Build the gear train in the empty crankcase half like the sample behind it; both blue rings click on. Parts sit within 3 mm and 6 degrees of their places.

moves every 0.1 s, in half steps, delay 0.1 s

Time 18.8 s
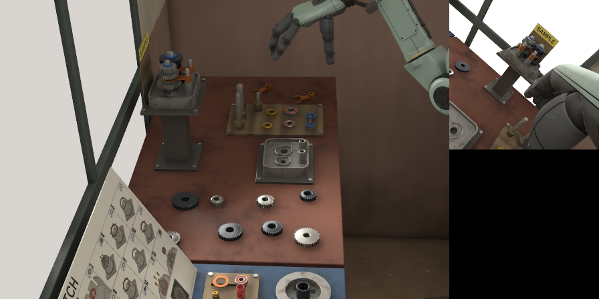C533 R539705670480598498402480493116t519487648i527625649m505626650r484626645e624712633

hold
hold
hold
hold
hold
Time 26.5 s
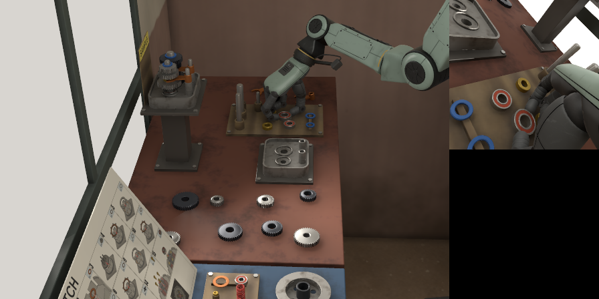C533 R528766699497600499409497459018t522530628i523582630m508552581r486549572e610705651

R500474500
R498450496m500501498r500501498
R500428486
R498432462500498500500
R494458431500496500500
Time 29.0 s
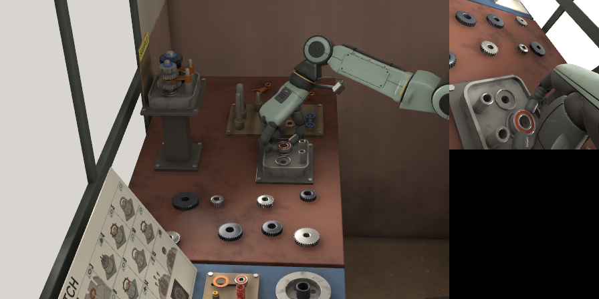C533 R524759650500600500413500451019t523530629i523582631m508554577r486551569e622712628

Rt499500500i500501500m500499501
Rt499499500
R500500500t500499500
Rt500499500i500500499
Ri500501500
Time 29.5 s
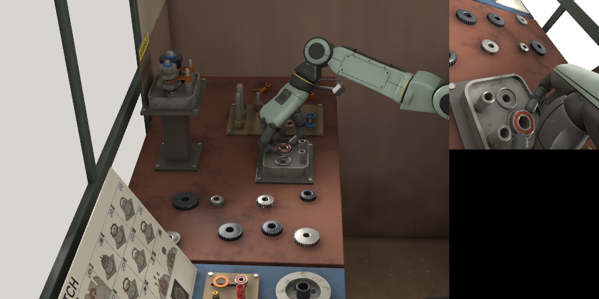C533 R524759650500600500413500451022t522528629i523584631m508553578r486551569e622713628

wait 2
R499490499m500499505r500499504
R499482499t500503499i500498500m500500512r500498511
R499486499t500506499i500495500
Ri500495500r500499506
Ri501495500
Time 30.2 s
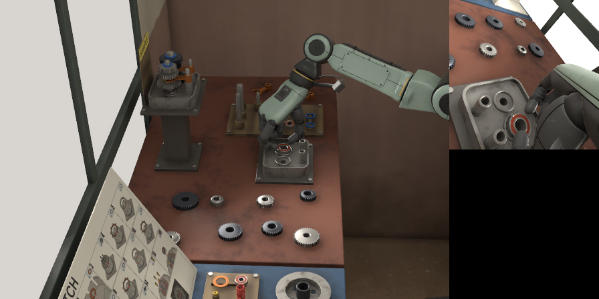C533 R524757649500600500413500451016t522532629i523581631m508553589r486549579e622712628

Ri501496500
Rt500501500
Rt500502500
Rt500499500i500499500
Rt500501499i500497499m500499498r500500498
Rt500502500i499500500m500499500r501500500
Rt500502500i500499499m500500499r501500500
R500506500i500501500m500500501r500500501
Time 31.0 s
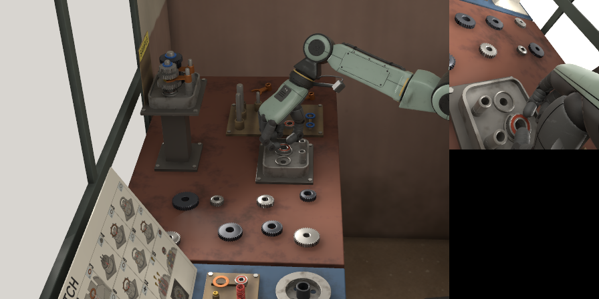C533 R524757649500600500413500451008t522536628i524575630m508552589r487548579e622712628

R500512500
R500520500m500500501
R501530501500500500500
R501540501t500500501i499502503
R504546501t500500501i499502503
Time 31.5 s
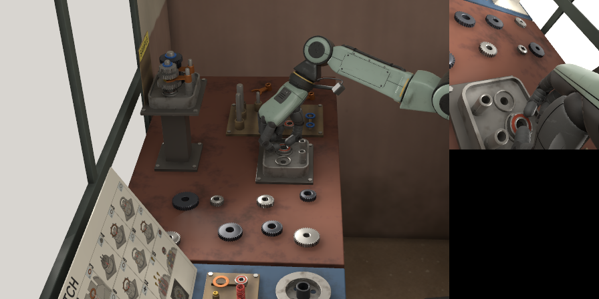C533 R523759649498600500413499451006t522538626i524574627m508552590r487548580e622712628

R504546501t500502501i499500503m500500497r500500497
Rm500499496r500500496
R506544503
R510542504m500500496r500500497
R514540505m500500496r500500497
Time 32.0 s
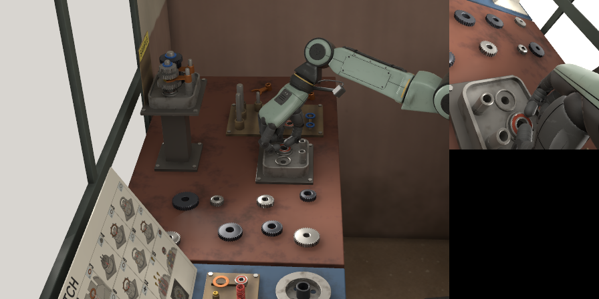C533 R523759649498600500413498451003t522540624i525573625m508551586r487548576e622712628

R516534504m500500496r500500497
R514528502m500500496r500501497
R514518502m500500496r500501497
R511510503m500501497r500501497
R507504501
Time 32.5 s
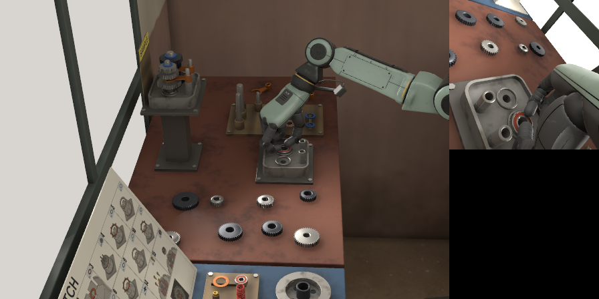C533 R524759649499600500413499451002t522542625i524574627m508552579r487549571e623713628

R504494501t500499502i500499502m500502499r500502498
R500486500t500499501m500501500r500501500
R497480500t500497502i499502502m500499511r500498510
R497480500
R499488499i500502501m500500509
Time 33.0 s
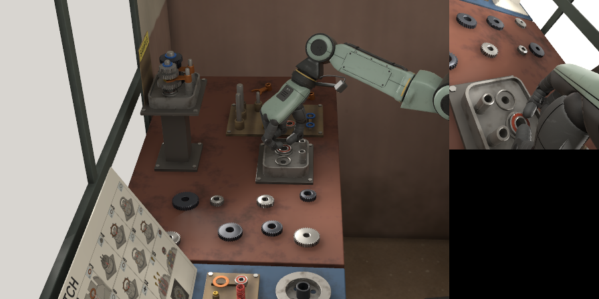C533 R525756650500600500413500451005t522539628i524574630m508552584r487549575e623713628

R500496500t500499500r500500503
hold
R500500500
R500488500
R500472503
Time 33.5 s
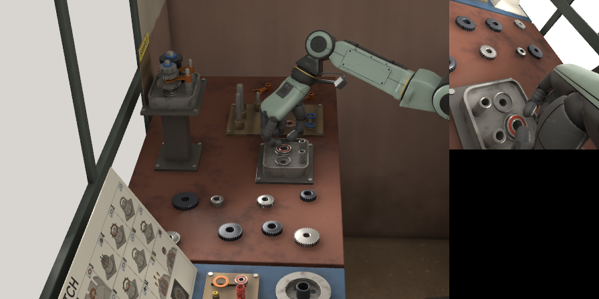C533 R525755649500600500413500451008t522537629i524575631m508552590r487548580e623713628

R502472524500492500500t500496500i499504499
R506484555499482501500t500492500i499507499
R508500579499476501500t500490500i499509500
R509514589499474499500
R508526590499472499500t500497500
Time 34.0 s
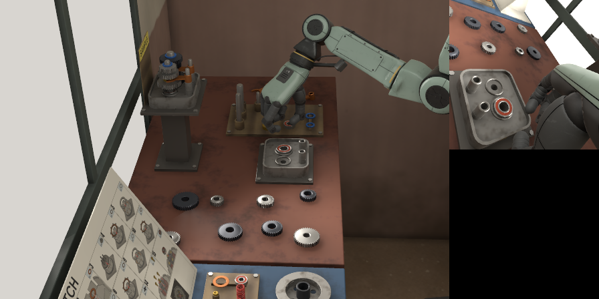C533 R526751665499600499422499437022t522528628i523584630m508553590r487548580e614710637

R508532588499472501500
R509536580499472501500
R507536573500476500500
R506528558501482501500
R504520540501486501500
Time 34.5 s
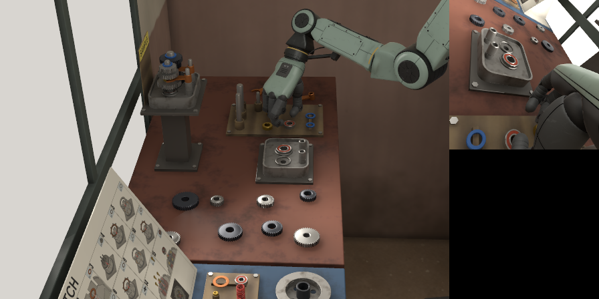C533 R528760684498600497438497422023t522527628i523585631m508553590r487548580e605704651

R502510521
R500502506501498499500
R500500500
hold
hold
R504508496
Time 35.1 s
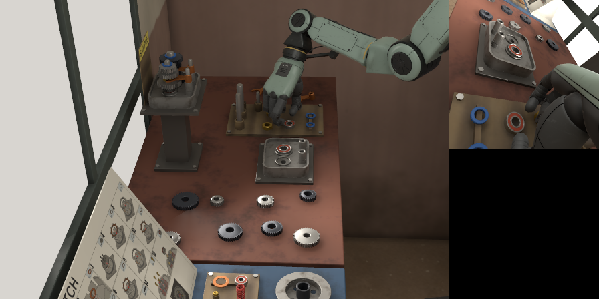C533 R528762688498600497442497419023t522527628i523585631m508553590r487548580e602701656

R508516491
R508520491
R504520496
R501514499
hold
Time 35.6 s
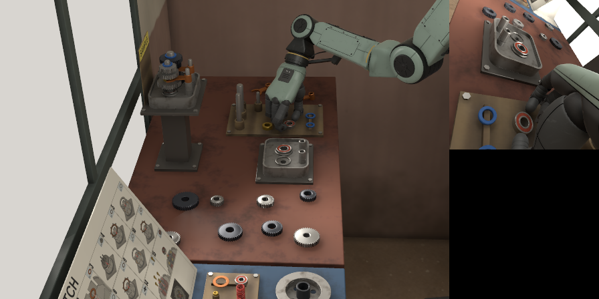C533 R530766687499600497442497419023t522527628i523585631m508553590r487548580e603702655

Ri500499500
Rt500504500i500496500
Rt500505500i500495500
Ri500495500
Ri500495500
Ri500500501
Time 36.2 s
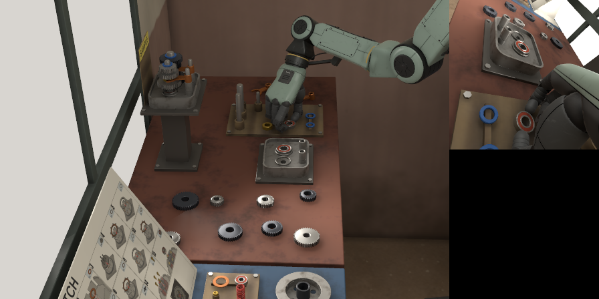C533 R530766687498600498442497419016t522531628i523580630m508553590r487548580e603702655

Rt500499500i500499500m500500499r500500499
Rt500501499i500497499m500500496r500500497
Rr500500496
Rt501503499i501496499m500500496r500500496
Rm500500496r500500496
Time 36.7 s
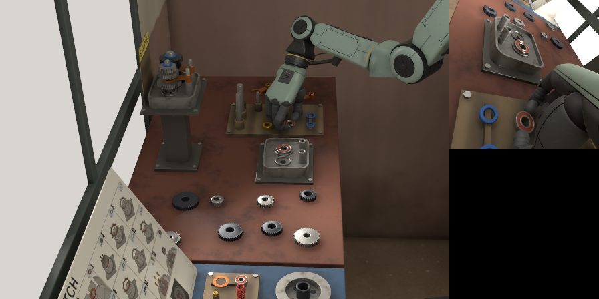C533 R530766687498600497442497419015t522532628i523579630m508553586r487548576e603702655

Rt500503500m500500496r500500497
Rm500500496r500500497
Ri500496499m500500496r500501497
R500490497
R500474494500502500500m500501497r500501498
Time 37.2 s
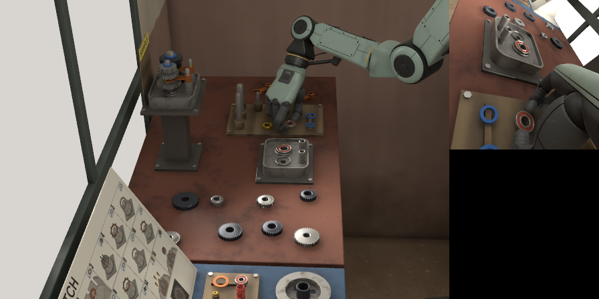C533 R530765687499600498442497419014t522533629i523579630m508553579r487549571e604702654

R495466473500510500500t500501499r500501498
R493468444500522500500t500500499i500497499m500500501r500501500
R491472422500530500500m500499503r500500502
R488476414500532500500t500501499
R488478414500534500500
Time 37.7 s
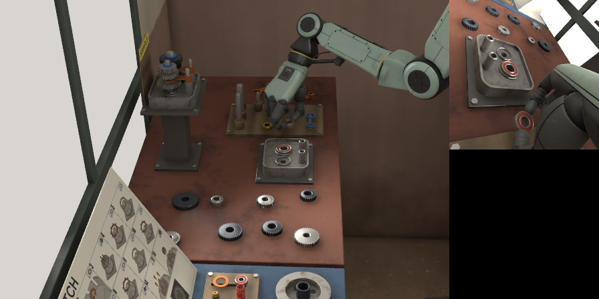C533 R528758674498600498428498430015t522532628i523579630m508553580r487550571e610707645

R488478414499534501500t500503499i501496499
R488478414499532501500i501495499m500501499r500501499
R488476414499532501500t500503499m500501498r500501498
R490478418499532501500m500501498
R491480422499530501500m500500498r500501498
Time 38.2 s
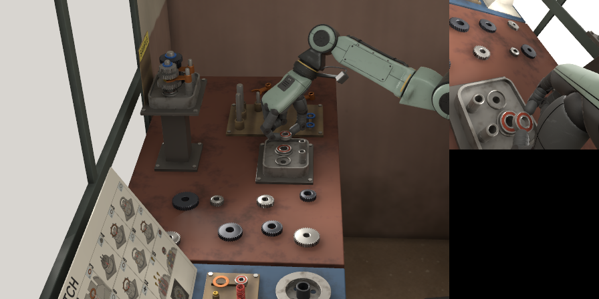C533 R524751648498600499409498459015t522532629i523579631m508554578r487551570e625713626

R491484439499524501500
R493488458500516500500
R497494477500508500500
hold
R500500500497500500500t500502499i500496499
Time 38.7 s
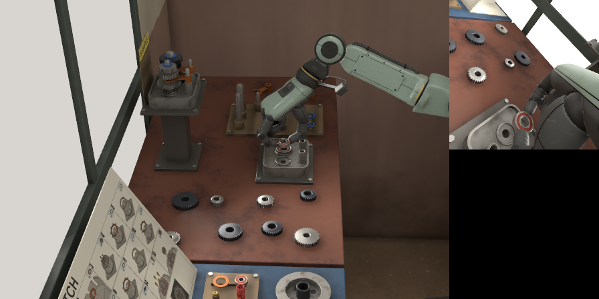C533 R523748638498600500404498472015t522533629i523579631m508553577r487552569e630713623

Rt500501499i500497499m500500502r500499502
Rm500500503r500499503
R500514500m500499503r500499503
R500530500501500499500m500499502
R500542500
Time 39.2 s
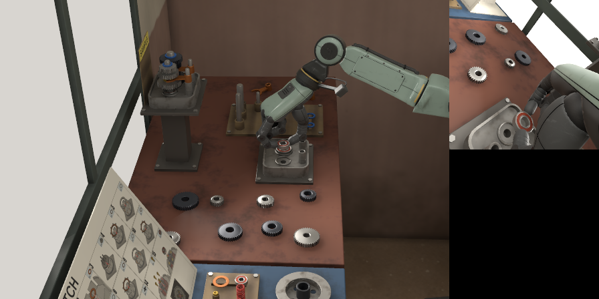C533 R523751638498600499404498472014t523533629i523579631m508553581r487550572e630714623

R500546500501500499500
R501538501
R501524501m500500501r500499501
R500510500i500499500
R500502500t500499500i500501500m500500499r500501500
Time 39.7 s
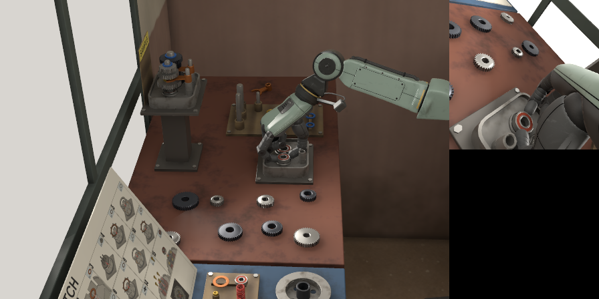C533 R523759638499600499404499472014t523532629i523579631m508552581r487550572e631714622

Rm500500499r500501499
Rt500499500i500501500
Rt500499500
hold
Rt500501500
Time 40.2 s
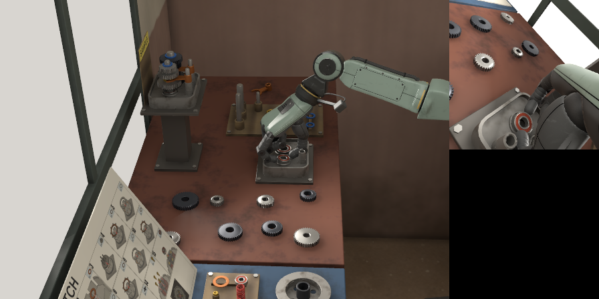C533 R523760638499600500404499472017t522531629i523580631m508552581r487550572e631714622

Rt500501500i500501500
hold
R497492497501500499500
R494482497t500501500i500499500m500500507r500498507
R496482499500500497500t500504500i501495500m500500509r500498508
R499492499499500499500t499500500
Rt500499500i501495500
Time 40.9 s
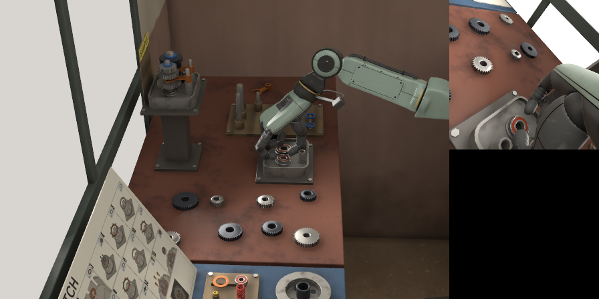C533 R523757638500600500404500472013t522534629i524578631m508552588r487548579e630713623

Rt500499499i500499499
Rt500503499i500497499m500500498r500500498
Rt500502500i500498500m499500500r499500500
Rt500504501i500498501m500500501r500500501
Rt500504500m500500501
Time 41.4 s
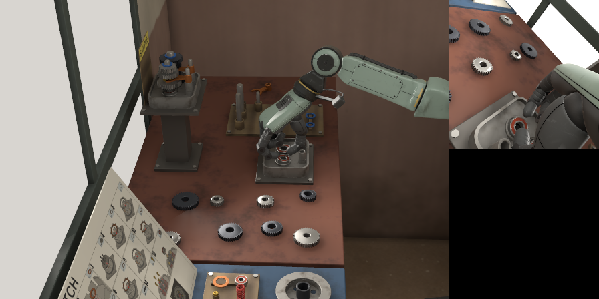C533 R522757638500600500404500472010t522535628i524574630m508552589r486548579e630713623

Rt500504500i500499500
Rt500499500
Rt500500499i500497498m500500499r500500499
Rt500501500i500499500m500501500r500500499
Rt500500499i500499500m500500501
Rt500502499i500498499m500500499r500500499
R500504500t500502500i500501500m500500501r500500501
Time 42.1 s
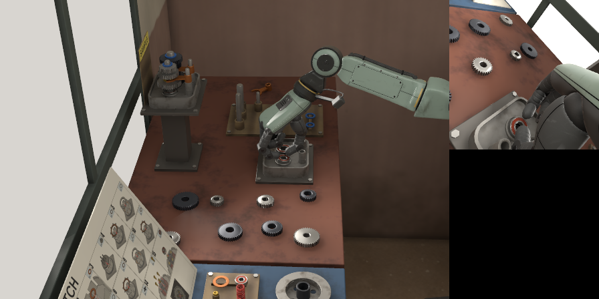C533 R522757638500600500404500472005t522538628i524572630m508552590r487548579e630713623

R500512500t500501501i500499500m500500499r500500501
R500520500i500502501m500500501
R500526500t500501501
R503534500
R503542500t500499501
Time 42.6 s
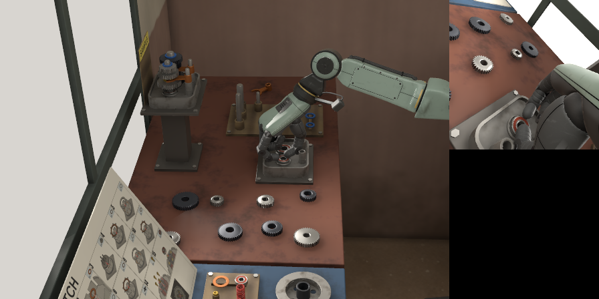C533 R522759638499600500404499472003t522540627i525571629m508552590r487548580e630713623

R503544500t500500501i499500501m500500499r500500499
Rt501502501i500498501m500500496r500500496
R506540500
R511538503m500500496r500500496
R516538501t500501503m500500496r500500497
